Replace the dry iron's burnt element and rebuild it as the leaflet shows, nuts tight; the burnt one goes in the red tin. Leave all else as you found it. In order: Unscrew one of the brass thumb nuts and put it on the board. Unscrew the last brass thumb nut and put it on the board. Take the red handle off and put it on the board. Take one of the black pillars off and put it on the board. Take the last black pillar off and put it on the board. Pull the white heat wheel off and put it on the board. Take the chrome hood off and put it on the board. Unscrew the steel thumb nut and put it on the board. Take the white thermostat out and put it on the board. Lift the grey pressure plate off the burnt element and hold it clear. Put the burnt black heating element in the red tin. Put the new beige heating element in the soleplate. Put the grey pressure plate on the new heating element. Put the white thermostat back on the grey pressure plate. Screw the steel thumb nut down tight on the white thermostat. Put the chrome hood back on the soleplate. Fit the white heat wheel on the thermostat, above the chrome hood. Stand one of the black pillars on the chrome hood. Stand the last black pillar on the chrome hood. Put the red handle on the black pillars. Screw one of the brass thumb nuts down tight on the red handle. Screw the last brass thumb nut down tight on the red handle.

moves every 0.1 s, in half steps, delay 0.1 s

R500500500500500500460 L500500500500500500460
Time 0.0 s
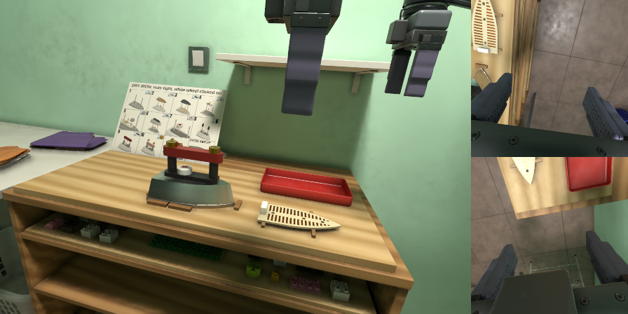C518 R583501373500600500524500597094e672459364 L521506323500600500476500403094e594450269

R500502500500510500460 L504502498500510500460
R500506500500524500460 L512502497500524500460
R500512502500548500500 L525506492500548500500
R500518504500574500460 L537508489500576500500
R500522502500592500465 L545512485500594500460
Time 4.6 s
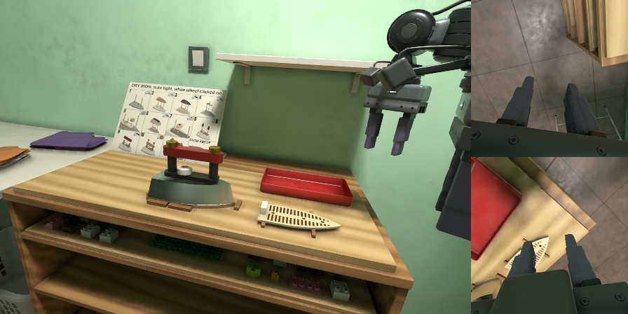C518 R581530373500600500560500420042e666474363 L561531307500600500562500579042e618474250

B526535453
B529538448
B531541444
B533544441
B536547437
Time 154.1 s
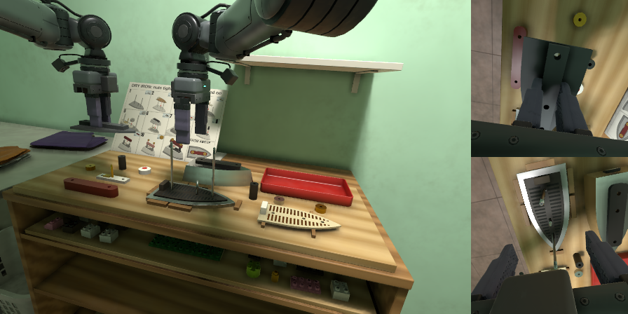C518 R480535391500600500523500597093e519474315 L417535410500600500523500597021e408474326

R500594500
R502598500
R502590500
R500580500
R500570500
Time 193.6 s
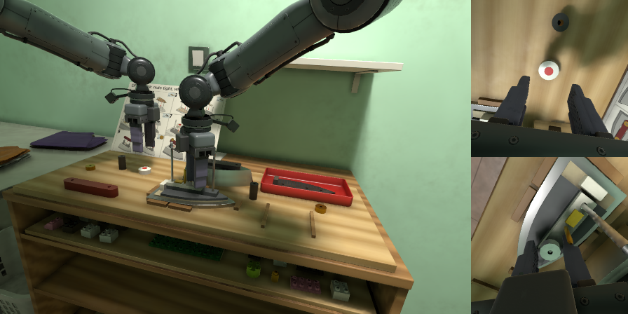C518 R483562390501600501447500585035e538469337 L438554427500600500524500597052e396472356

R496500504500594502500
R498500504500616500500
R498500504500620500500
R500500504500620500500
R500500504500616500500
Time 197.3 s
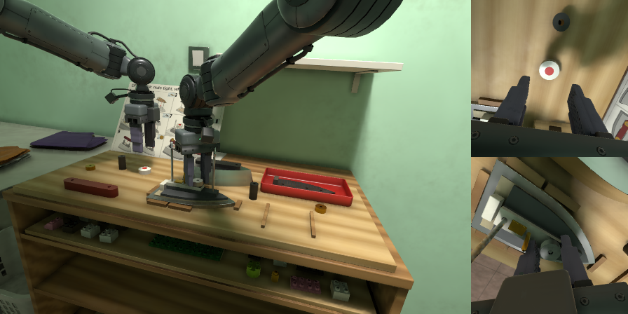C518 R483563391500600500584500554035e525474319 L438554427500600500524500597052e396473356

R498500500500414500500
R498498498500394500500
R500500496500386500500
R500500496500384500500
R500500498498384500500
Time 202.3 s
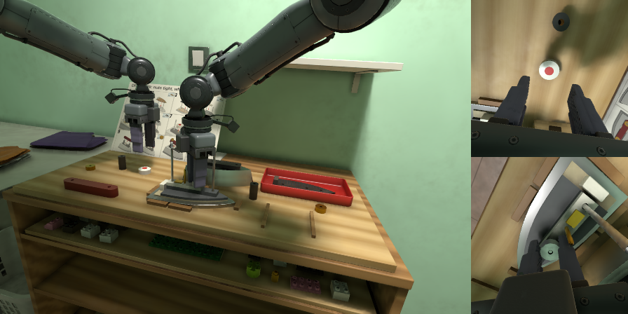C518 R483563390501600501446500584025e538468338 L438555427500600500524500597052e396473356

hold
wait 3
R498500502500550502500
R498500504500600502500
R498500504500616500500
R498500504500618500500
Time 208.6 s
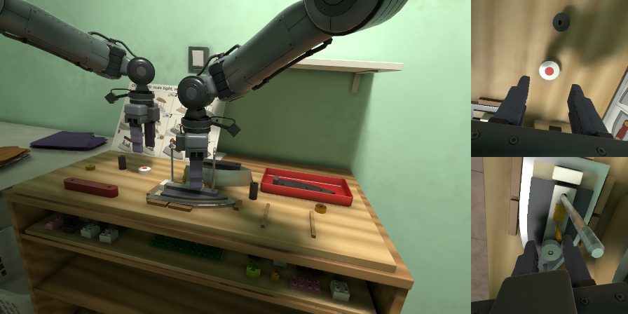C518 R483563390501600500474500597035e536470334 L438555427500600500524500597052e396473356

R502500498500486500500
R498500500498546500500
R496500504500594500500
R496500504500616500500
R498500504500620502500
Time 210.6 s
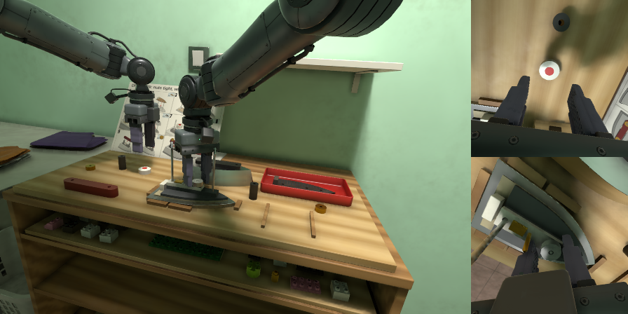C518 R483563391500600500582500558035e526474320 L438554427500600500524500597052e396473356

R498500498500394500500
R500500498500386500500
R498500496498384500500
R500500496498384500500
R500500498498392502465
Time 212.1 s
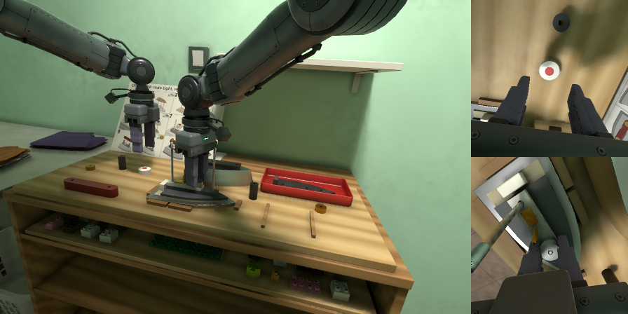C518 R483563391500600500563500578024e528474322 L438554427500600500524500597052e396473356

R502500500500542500500
R500500500500512500500
R500500500500476500500
R498500500500444500500
R498500498500414500500
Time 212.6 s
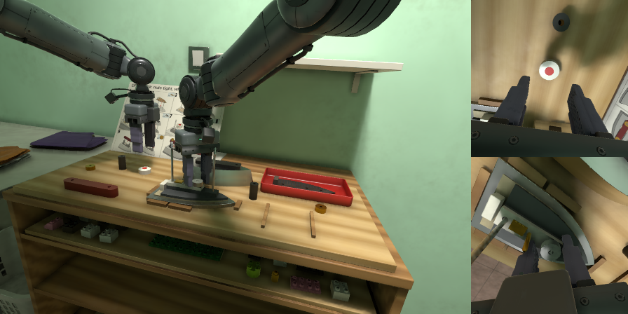C518 R483563391501600500578500563035e527474321 L438554427500600500524500597052e396473356

R498500498500392502500
R500500498500384500500
R500500498500384500500
R498500496500384500500
R500500496498392500465
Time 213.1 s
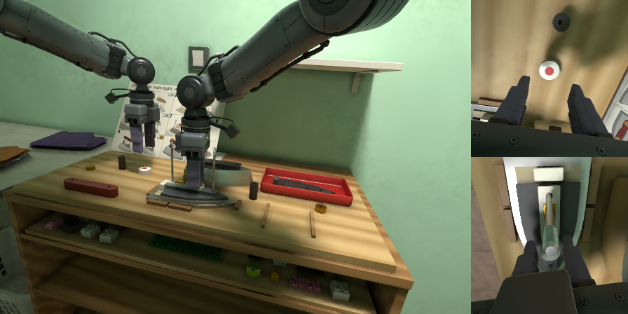C518 R482563390501600501496499600035e534471330 L438554427500600500524500597052e396473356

R502500498498434500500
R502500500500486502500
R498500498500546502500
R496500504500594500500
R496500504500616500500
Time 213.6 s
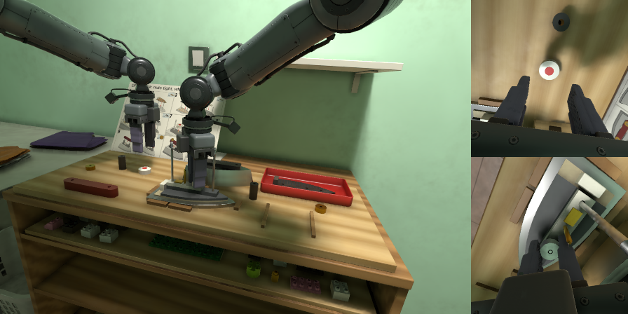C518 R483563390500600501460500592024e537469335 L438554427500600500524500597052e396473356

R498500504500620500500
R498500504500620502500
R500500504500618502500
R500500504500600502500
R500500504500576500511
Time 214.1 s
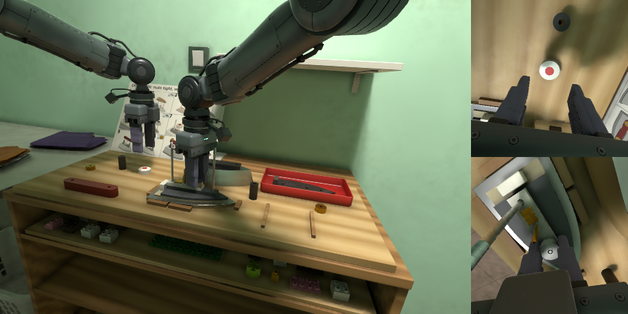C518 R483563390501600500562500578024e529473322 L438555427500600500524500597052e396473356

R500500502500544500500
R498500502500512502500
R498500502500476502500
R498500502500446502500
R496500500500416502500
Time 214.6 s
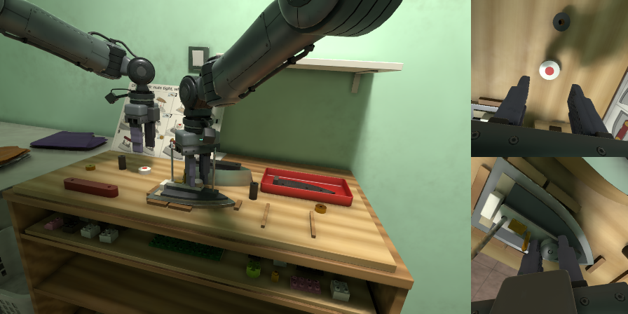C518 R483563391501600500581500559024e526474320 L438555427500600500524500597052e396473356

R496500500502392500500
R500500496500384500500
R500500496498384500500
R500500498500384500500
R502500496500392500465
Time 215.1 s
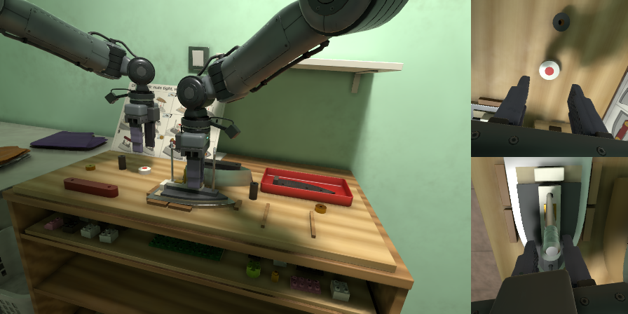C518 R482563390501600500496500600035e534471331 L438554427500600500524500597052e396473356

R502500496498434500500
R500500498498486502500
R496500500500546502500
R498500502500594500500
R498500504500614500500
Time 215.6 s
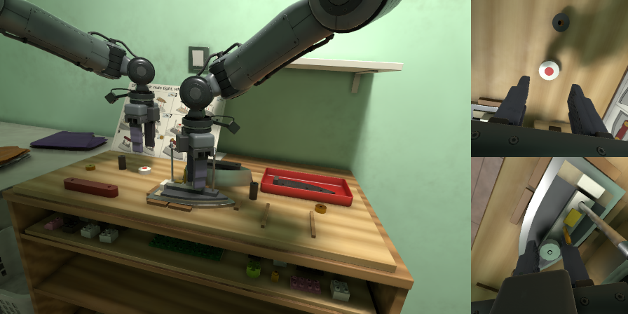C518 R483563390500600500460500592027e537469336 L438554427500600500524500597052e396473356

R500500504500620500500
R500500504500620500500
R502500504500616500500
R502500502500598500500
R502500502500574500510
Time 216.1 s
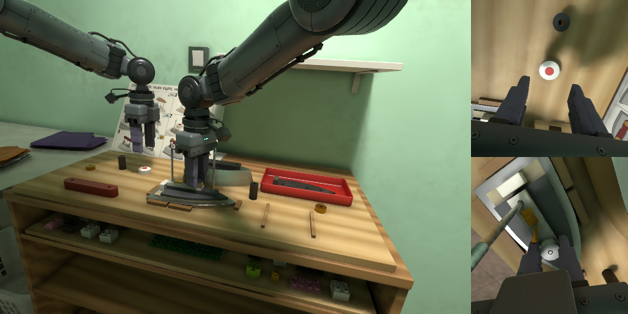C518 R483563391500600500563500578026e529473323 L438554427500600500524500597052e396473356

R500500502500542500500
R500500500500512500500
R498500500500476500500
R498500500500444500500
R500500500500414500500
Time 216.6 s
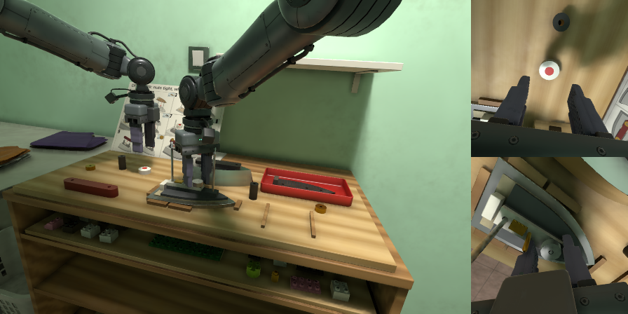C518 R483563391500600500581500558036e526474320 L438554427500600500524500597052e396473356

R498500498500392500500
R498500498500384500500
R500500496500384502500
R500500496500384502500
R502500496498392500464
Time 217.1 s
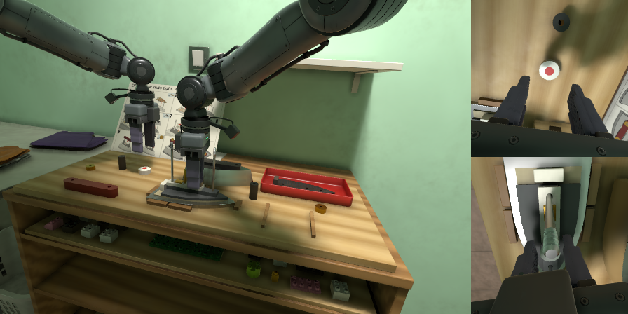C518 R482563390500600501496499600036e534471331 L438554427500600500524500597052e396473356

R502500498498434500500
R500500498500478500500
hold
hold
hold
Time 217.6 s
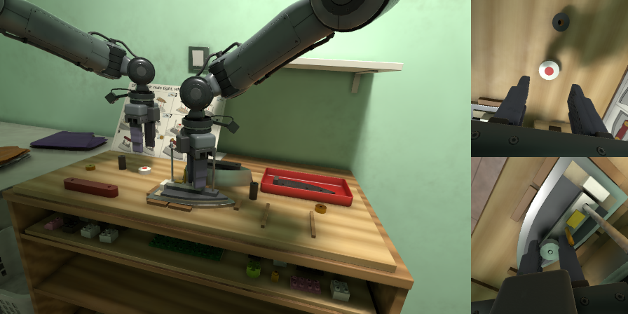C518 R483563390500600501446500584026e538468338 L438554427500600500524500597052e396473356

hold
R496500502500550502500
R496500504500600502500
R496500504500618500500
R498500504500620500500
R498500504500620502500
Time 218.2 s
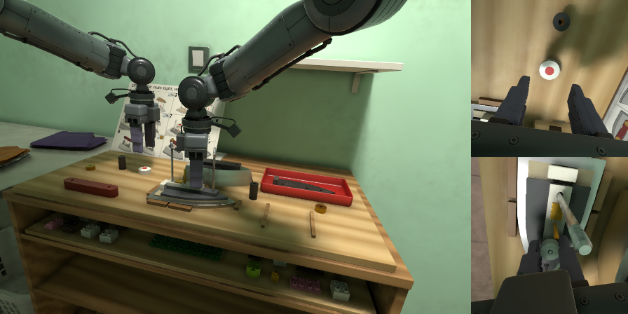C518 R483563390501600500513500599026e532472328 L438554427500600500524500597052e396473356

R500500504500616502500
R500500504500598500500
R500500504500574500510
R500500502500544502500
R500500502502512502500
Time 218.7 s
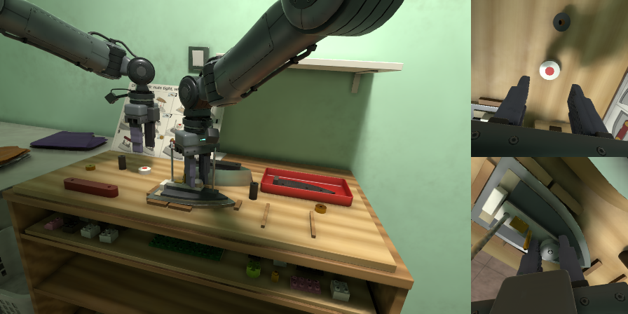C518 R483563391501600499582500557026e526474320 L438555427500600500524500597052e396473356

R498500502502476500500
R498500500500446500500
R498500500500416500500
R498500496500392500500
R500500496498386500500
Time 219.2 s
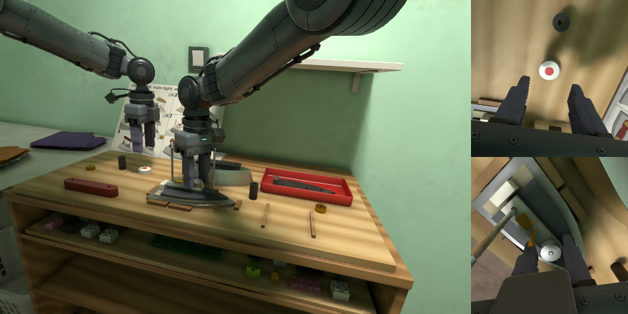C518 R482563391500600501559499581036e529473323 L438554427500600500524500597052e396473356

R500500496498384500500
R500500498500384500500
R502500496500392500464
R502500498498434500500
R500500498498486500500
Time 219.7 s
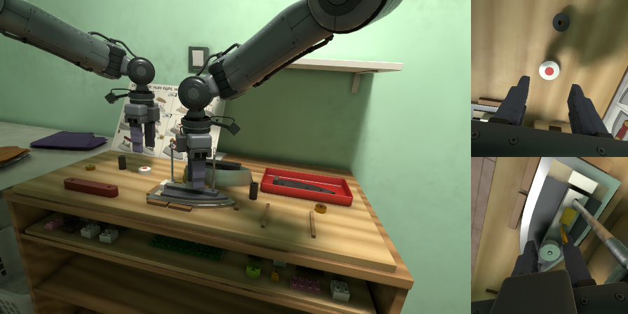C518 R483563390500600501455499589036e538469337 L438554427500600500524500597052e396473356

R496500500500546502500
R496500504500594502500e476522448
R498500504500614500500
R498500504500620500500 L498500500
R500500504500620500500
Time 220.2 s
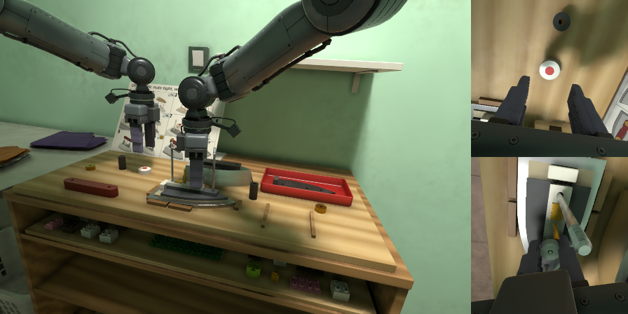C518 R483563390500600500502500600026e534471330 L438555427500600500524500597052e396473356

R500500504500616500500
R500500504502598500500
R500500502502574500510
R500500502500544500500
R500500502500512500500
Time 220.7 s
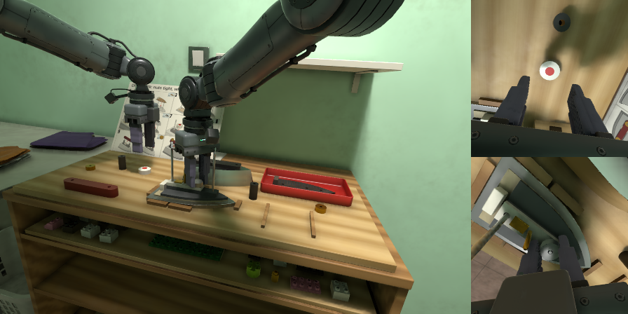C518 R483563391501600500584500554026e526474320 L438555427500600500524500597052e396473356

R498500502502476500500
R498500500500446500500
R500500498500416500500
R498500498500394502500
R500500498500384500500
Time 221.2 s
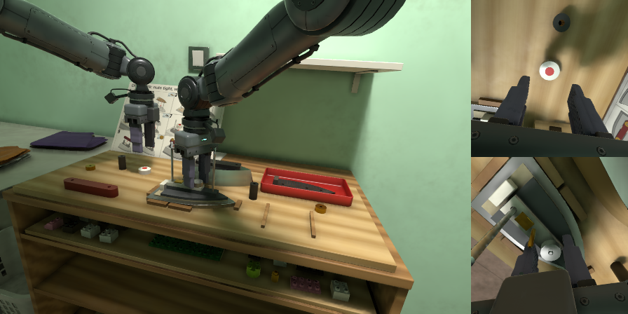C518 R482563391501600500559499581036e529473323 L438555427500600500524500597052e396473356

R498498498500384500500
R500500496498384500500
R500500494498392500464
R502500498500434500500
R502500498500486500500
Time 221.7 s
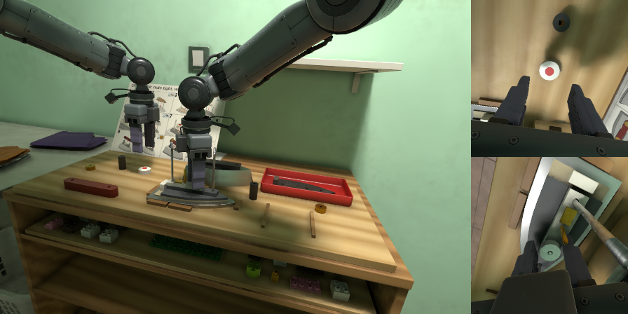C518 R482563390500600501450500586036e538468338 L438554427500600500524500597052e396473356

R498500500498546502500
R496500504500594502500
R498500504500614500500
R498500504500620500500
R500500504500620500500
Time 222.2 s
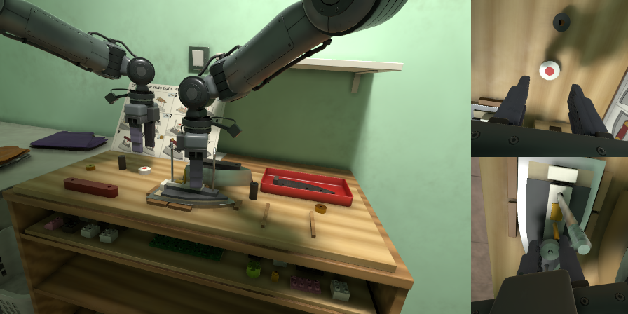C518 R483563390500600500502500600026e534471330 L438555427500600500524500597052e396473356

R500500504500616500500
R502500502500598500500
R502500500500574500510
R500500500500496500500
hold
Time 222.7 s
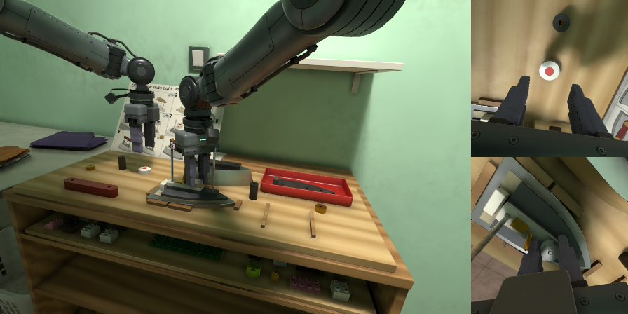C518 R483563391500600500582500557024e527474320 L438554427500600500524500597052e396473356

hold
hold
hold
R500500498500456500500
R498500498500418500465
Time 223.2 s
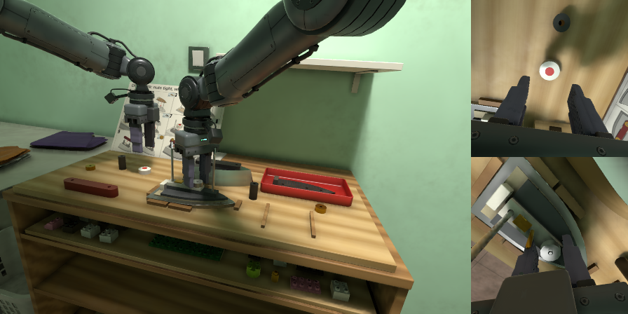C518 R483563391500600500573500568035e528474321 L438555427500600500524500597052e396473356

R502500500500440498500
R500500500498478500500
R498500498
R500500502500504500500
R500500502500520500500
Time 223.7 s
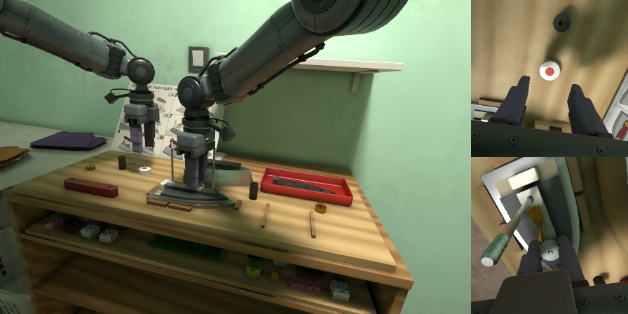C518 R483563390500600500540500592026e531473326 L438555427500600500524500597052e396473356

R500500502500536500500
R502500502500542500500
R502500502500544500500
R502500502500542500500
R502500502500534500500
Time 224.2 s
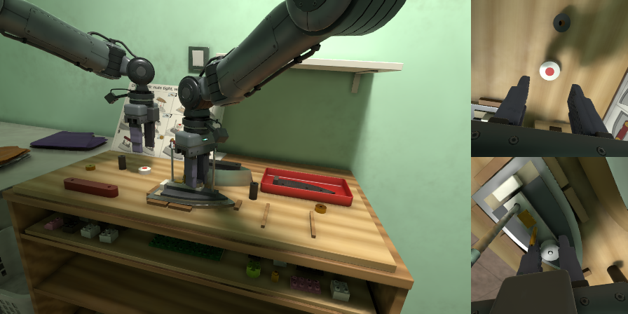C518 R483563391500600500565500576025e528474322 L438555427500600500524500597052e396473356

R502500500500520500500
hold
hold
R500500500500500500511
hold
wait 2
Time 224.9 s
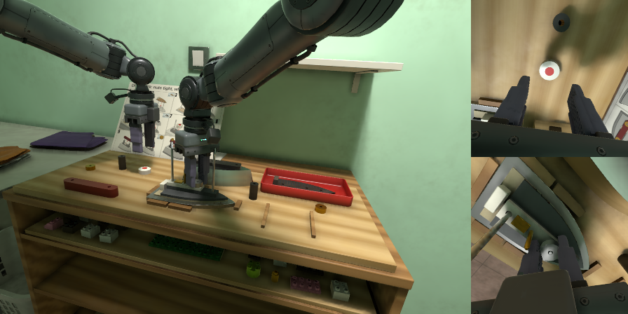C518 R483563391500600500577500564024e527474321 L438555427500600500524500597052e396473356

hold
hold
hold
hold
R500500500500490500500
R498500500500450500500
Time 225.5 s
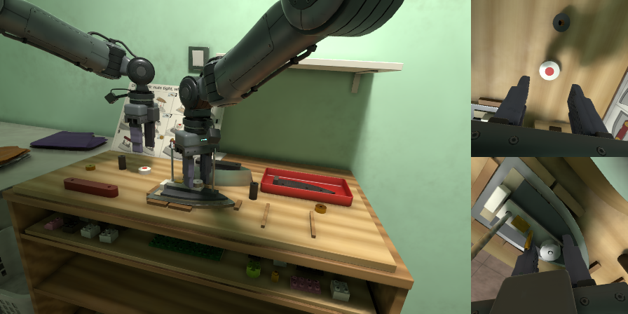C518 R483563391500600500576500565035e527474321 L438555427500600500524500597052e396473356

R498500498500414500465
R500500498500436500500
R502500500500476500500
hold
R500500502500502500500
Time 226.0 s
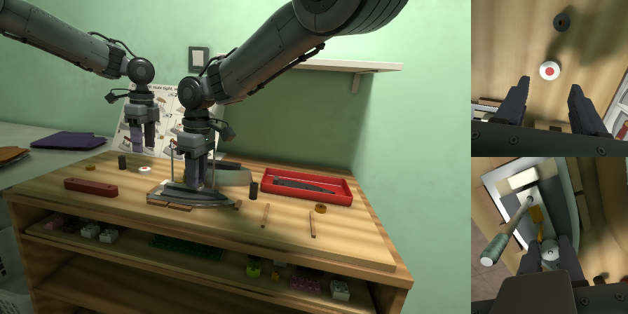C518 R483563390500600500540500592026e531473325 L438555427500600500524500597052e396473356

R500500502500518500500
R500500502500536500500
R500500502500544500500
R502500502500544500500
R502500502500540500500
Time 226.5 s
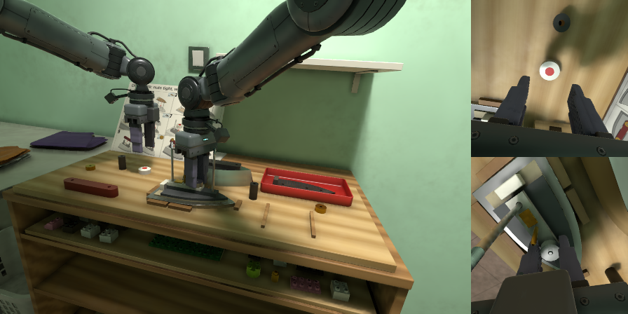C518 R483563391500600500561500579026e529473323 L438555427500600500524500597052e396473356

R502500500500536500500
R500500502500522500500
hold
hold
R500500500500500500511
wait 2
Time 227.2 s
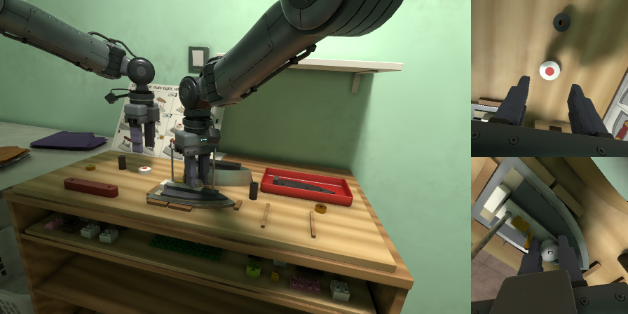C518 R483563391500600499577500564024e527474321 L438555427500600500524500597052e396473356

hold
hold
hold
R500500500500498500500
R500500500500492500500
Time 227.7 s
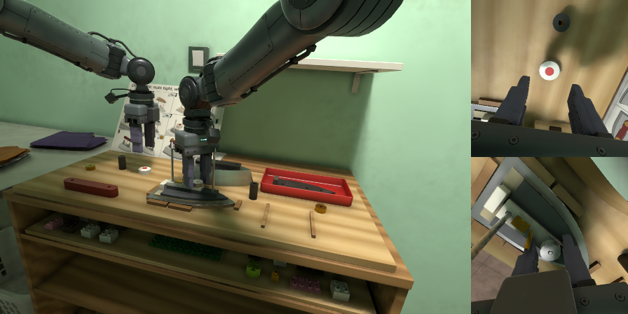C518 R483563391500600499577500564035e527474321 L438555427500600500524500597052e396473356

R500500500500476500500
R498500500500438500500
R498500498500402500500
R500498498500388500500
R500500496500384500500
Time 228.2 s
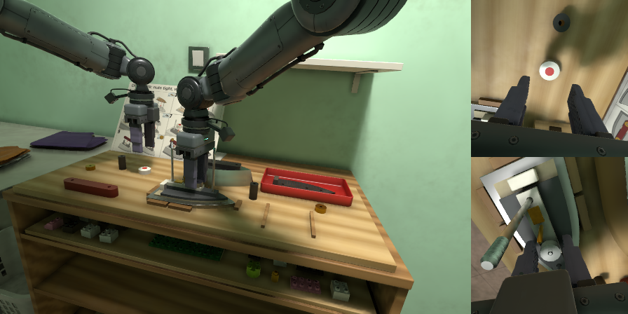C518 R483563390501600500530500595035e530473326 L438555427500600500524500597052e396473356

R500500496500382502500
R502500496498392502465
R502500498498434500500
R500500498500478500500
R498500498
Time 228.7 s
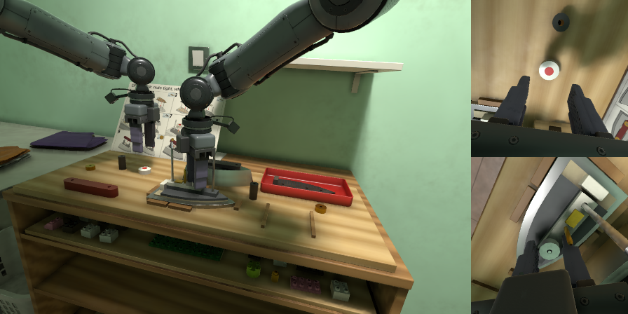C518 R483563390500600500447500585027e538468338 L438554427500600500524500597052e396473356

hold
hold
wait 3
R496500502500550500500
R496500504500600500500
R496500504500620500500
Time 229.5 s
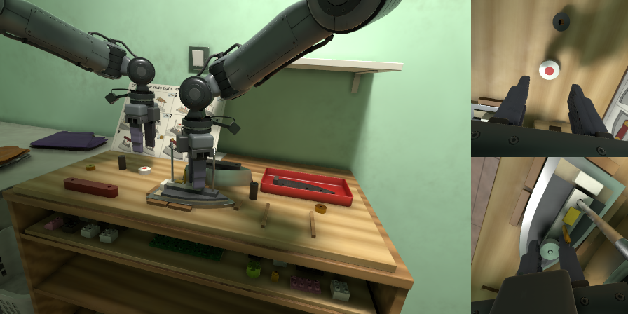C518 R482563390500600500479500598026e535470333 L438555427500600500524500597052e396473356

R500500506500622500500
R502500506502620500500
R504500504502616500500
R500500500500490500500
hold
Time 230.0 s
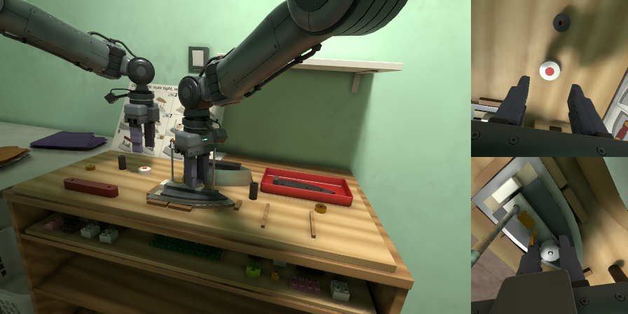C518 R483563391500600500562500578026e529474323 L438555427500600500524500597052e396473356

hold
hold
hold
R502500500500516500500
R504500500500534500500
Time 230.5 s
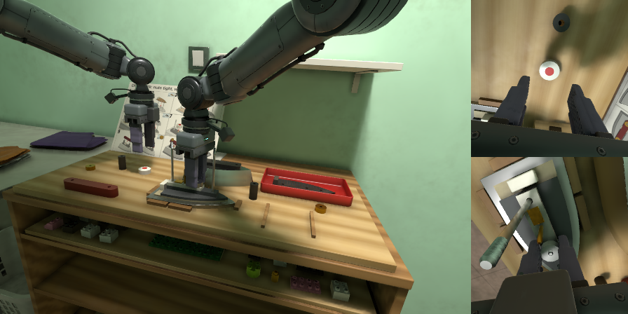C518 R482563391500600500543500590025e531473325 L438555427500600500524500597052e396473356

R504500500500542500500
R502500502500542500500
R500500502500526500500
hold
R500500500500502500500
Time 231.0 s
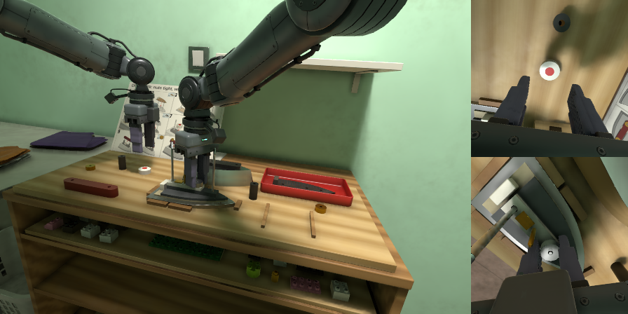C518 R483563391500600500567500574026e528474322 L438555427500600500524500597052e396473356

hold
hold
R500500500500500500511
hold
hold
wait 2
